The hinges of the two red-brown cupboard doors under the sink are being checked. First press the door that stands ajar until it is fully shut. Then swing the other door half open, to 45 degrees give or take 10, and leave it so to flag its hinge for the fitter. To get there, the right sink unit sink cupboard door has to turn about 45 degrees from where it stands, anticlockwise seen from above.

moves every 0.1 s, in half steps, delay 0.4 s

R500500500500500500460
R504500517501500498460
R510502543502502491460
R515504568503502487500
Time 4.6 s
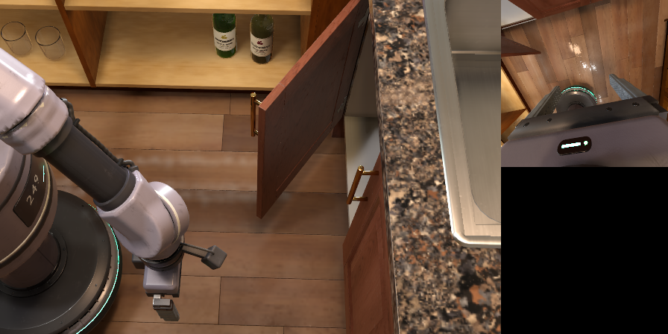C563 R468747321500600500498500400110e419620345

R519504588504500484500
R522502598506500482460
R521504602505502480460
R523504601503500481460
R523504601504500483467
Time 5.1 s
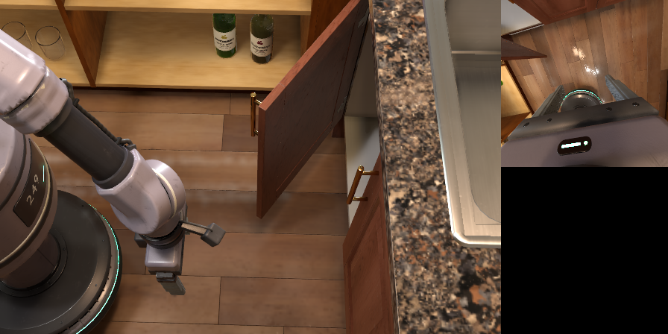C563 R472747335508600501497502400071e419618351

R523504603504498483500
R525504603502498481500
R525504603500498482500
R527504602500498482500
R530502604499498480500
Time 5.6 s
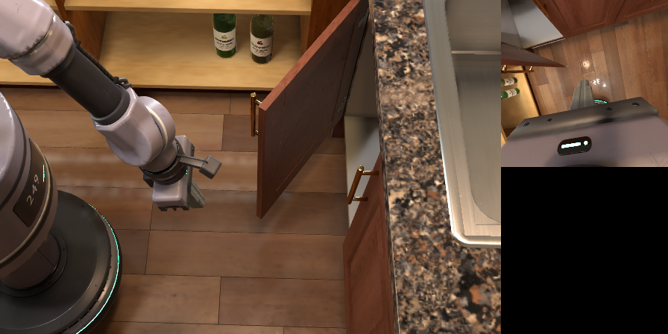C563 R478749365526596503497504400000e419615365

R530500606499496480500
R532500607497496480500
R532504607497498478500
R532508605499500478500
R533510601498500476500
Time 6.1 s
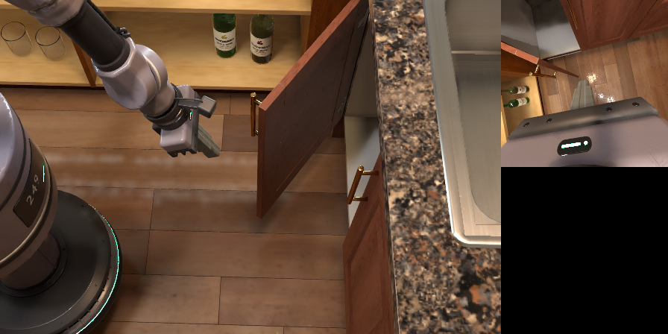C563 R484751392543590502500503400000e421618381

R534514599498500476500
R536518598500500475500
R539524593500504473500
R542532587499506471500
R542538572500508473500
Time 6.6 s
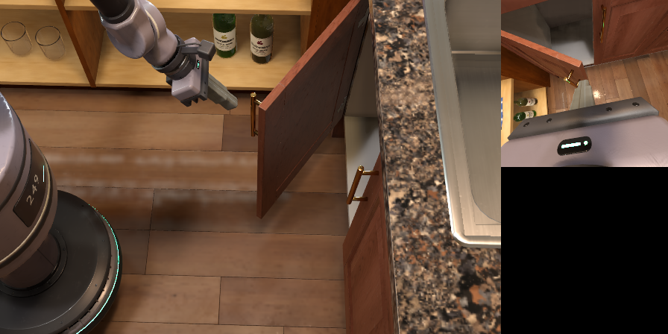C563 R492754417559581499500500400000e423626402

R541544552501510477500
R536544530500512482500
R531538511500512484500
R519526502502508489500
R508512498
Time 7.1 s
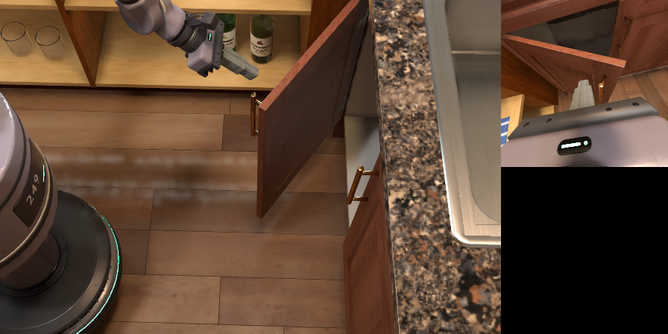C563 R503764437575566494492499400000e426646420

R502504500500500498500
hold
hold
R509496494
R521494485
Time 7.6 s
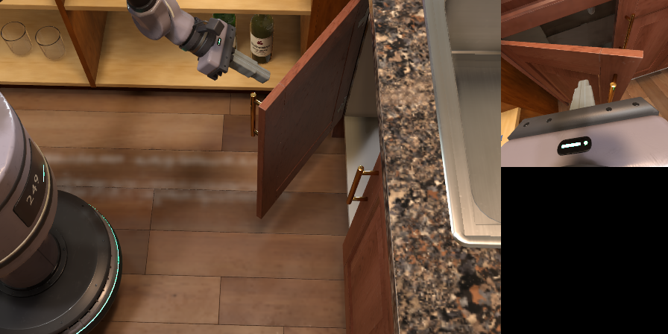C563 R508770439579560489486500401000e428656424

R531492476
R535492473
R540494470500498498500
R546498468499498496500
R552500467499496494500
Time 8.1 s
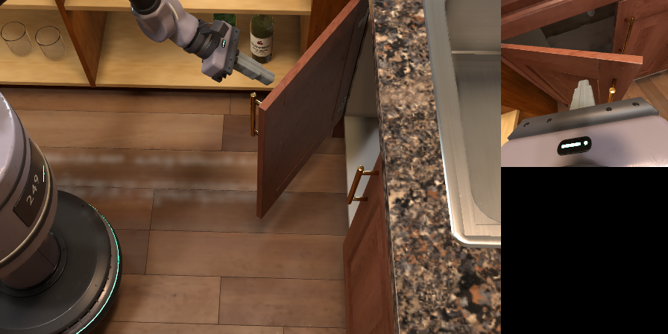C563 R512769436579560489486500401000e430656421

R555500466501496494500
R561500464501496494500
R566500465499494494500
R569500469498494492500
R570500475500494492500
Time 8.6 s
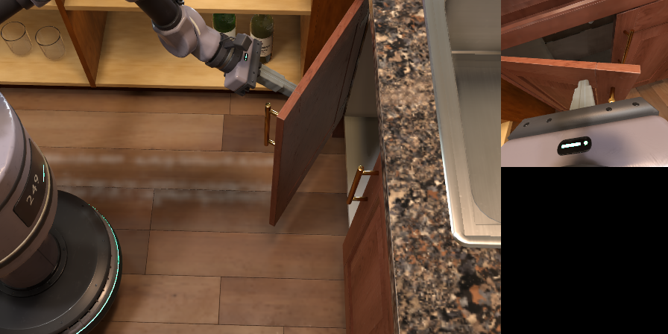C563 R525768427581557490488500401000e436659413

R571500479501494494500
R571500480501494494500
R567500486500494492500
R559500490501496494500
R550500496501496496500
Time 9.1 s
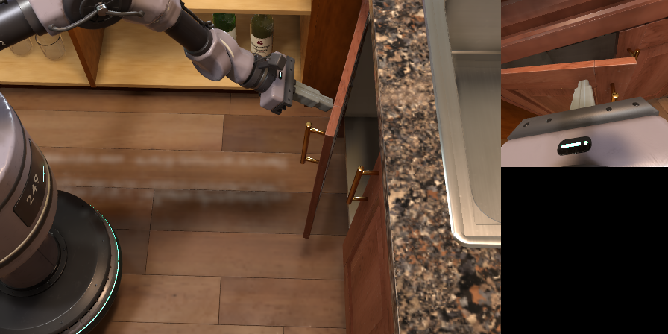C563 R546768419585552494493500400000e443668405

R543500498501496496500
R533500500501496496500
R525498500
R516500500500498498500
hold
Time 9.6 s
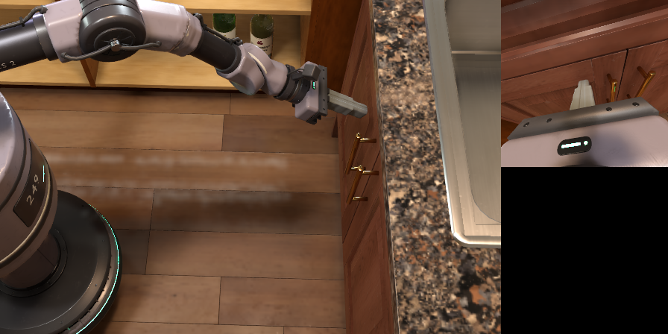C563 R561768417588548497497500400000e447679399

hold
R484498500500500498540
R454500497500500498540
R429504487500500500540
R425508473500500500540
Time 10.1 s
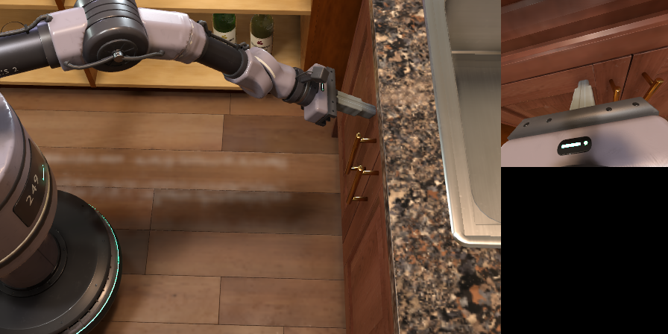C563 R562768416588547498498500400000e447682399

R435518454500500500540
R447524437500500500532
R465526426
R482530420
R501538421
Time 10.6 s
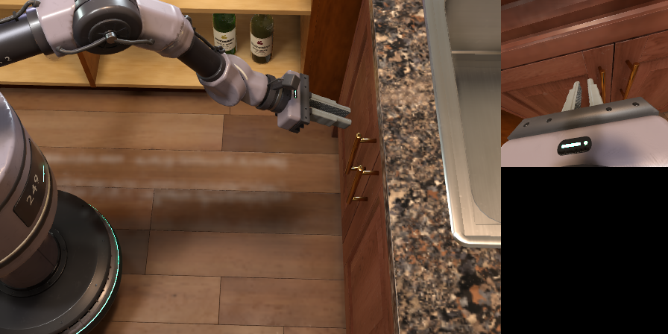C563 R544771408588547498498500400048e446670398

R519540425
R535540440
R549536457
R552530475
R547524491500500500460
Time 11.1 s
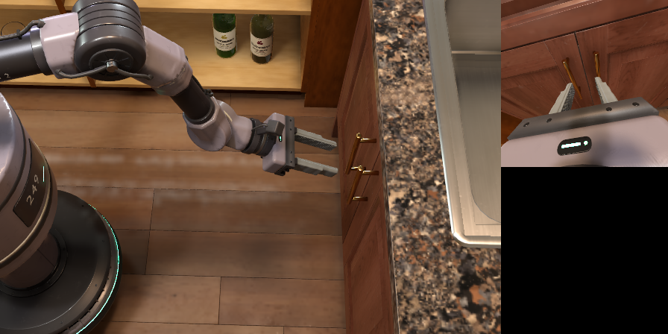C563 R544780388588547498498500400049e450674385

R538516497500500500460
R529512499500500500460
R515506501502500500460
R505502503502500500479
R501500498
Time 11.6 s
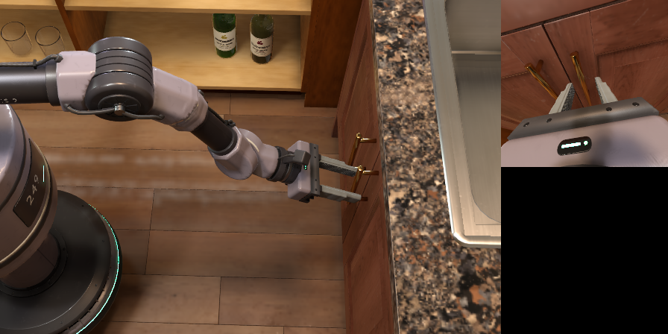C563 R557787383588547498498500400032e451689379

hold
hold
hold
R487500497500498500500
R472500496500494500500
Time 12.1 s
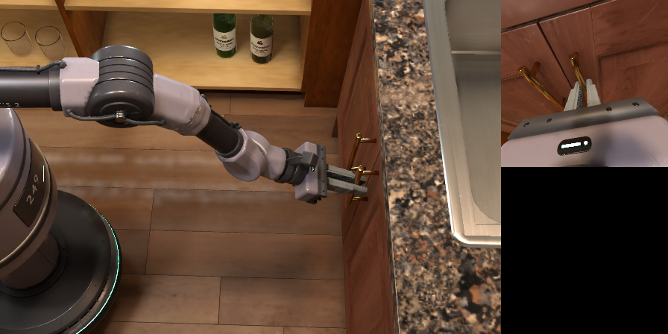C563 R558787383588547499498500400012e451691379

R457500494500490500500
R442500491499488502500
R426500485499486502500
R420500483499484502500
R416500477499482502500
R419502472500480502500
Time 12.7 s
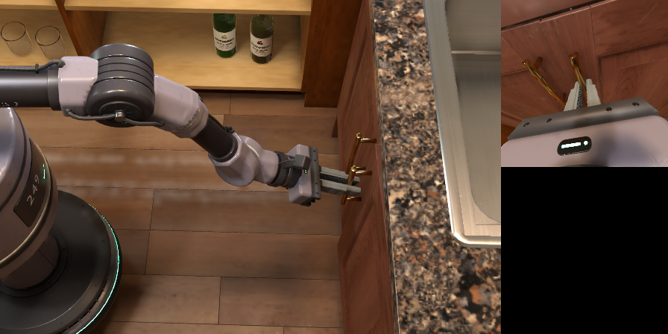C563 R551787383589546505505500400012e451685376

R420502468500480502500
R419502464499482502500
R422502459499482502500
R423502455500480500500
R426502450500480500500
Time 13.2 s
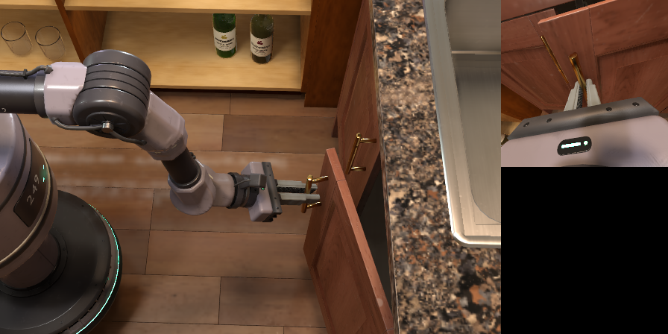C563 R528787377586546522524500403012e451677362

R430502449498482500500
R438502449498484500500
R447502451500484500500
R457502457500488500500
R466502463498490500500
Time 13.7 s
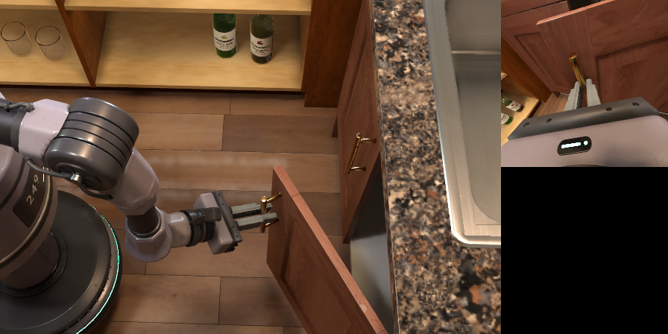C563 R506787366580546539544500410012e445676339

R474502471499492502500
R482502478498496500500
R493502487
R501502496500500500500
hold
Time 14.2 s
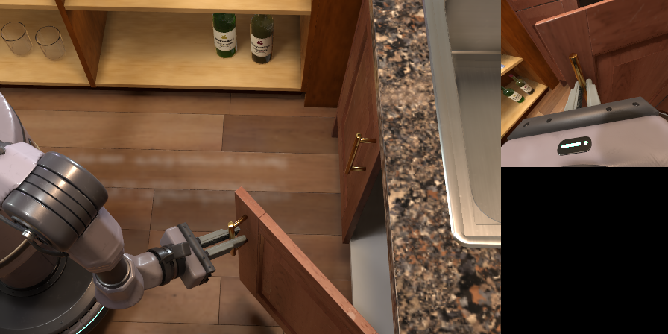C563 R493787355573547550556500417012e437676323

hold
R504502499500500500528
hold
hold
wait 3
R498498499500500500540
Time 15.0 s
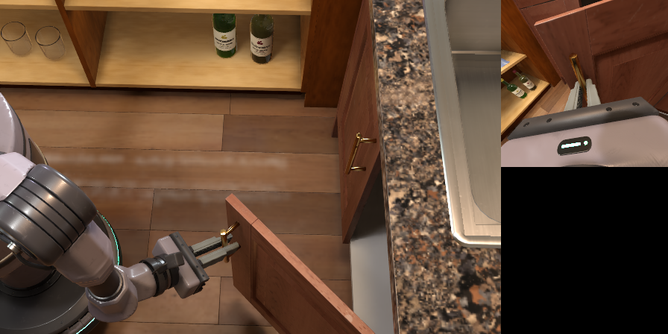C563 R491787352572547551557500418011e436676321

R485488489500500500540
R468476479500500500540
R456462470500500500530
R448452463
R443444462
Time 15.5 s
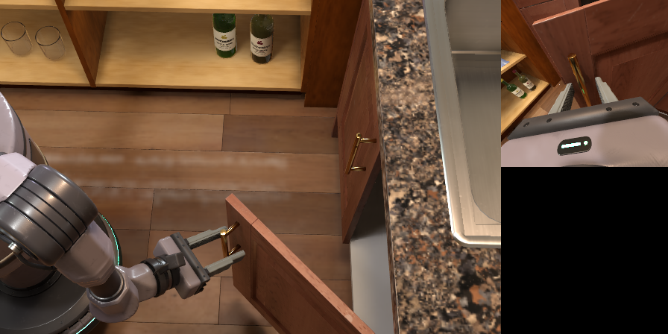C563 R490787352572547551557500418071e435675320

R446442466
R456444470
R463448474
R471456480
R478464487
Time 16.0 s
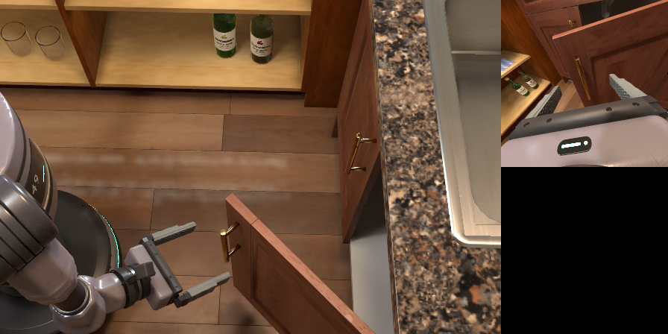C563 R477775343573547550557500418109e423661310

R488480493
hold
hold
hold
R500498500
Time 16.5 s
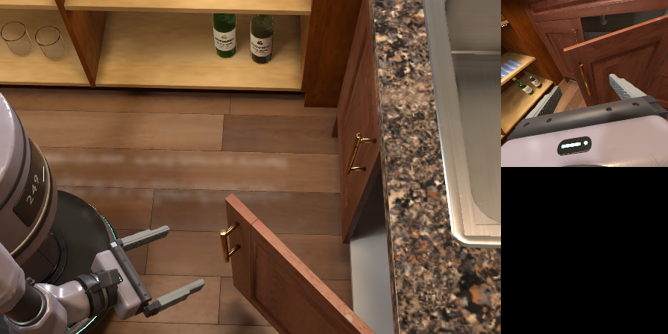C563 R468762337573547550557500418109e415651307

hold
hold
hold
hold
hold
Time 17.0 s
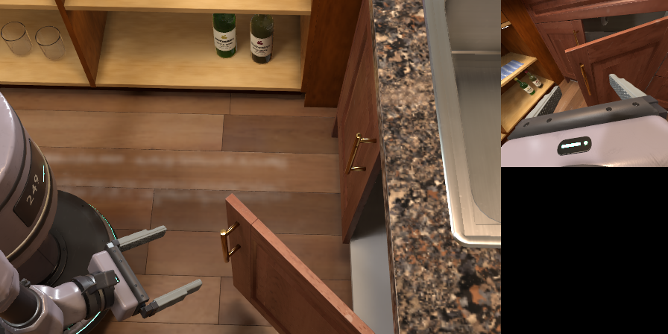C563 R469762337572547551557500418109e415651307

hold
hold
hold
hold
hold
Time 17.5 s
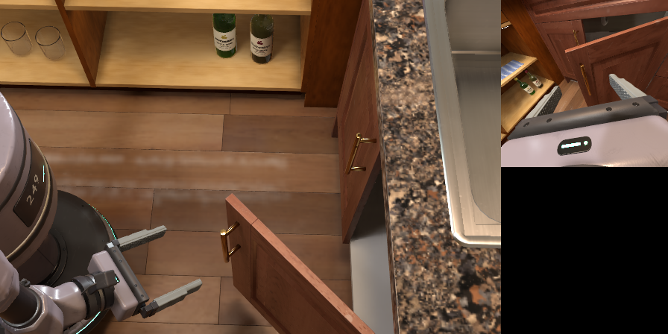C563 R469762337572547551557500418109e415651307

hold
hold
hold
hold
hold
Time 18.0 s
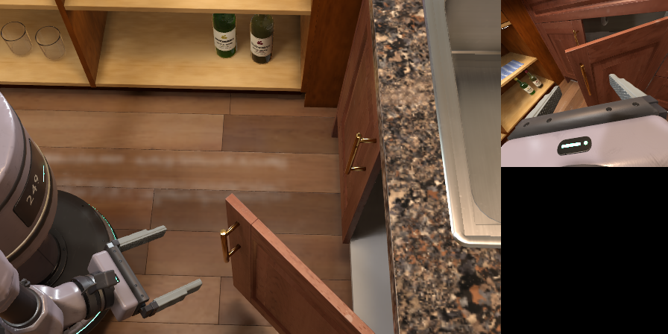C563 R469762337572547551557500418109e415651307

done
